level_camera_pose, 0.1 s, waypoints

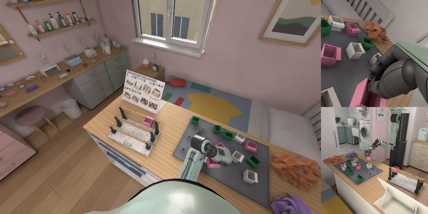R 334 750 280, 12 99 -3, 99 -12 -5, 0, tips 20 49 149, 31 65 150, 9 67 150, -13 51 68. Base. Camera 904, 0 73 69, 100 0 0
R583687320512599497599488495000t500500500i500500500m500500500r500500500 B500500500

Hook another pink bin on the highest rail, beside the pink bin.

R574682326512599500598489517000t501515494i498494498m499493497r500501500
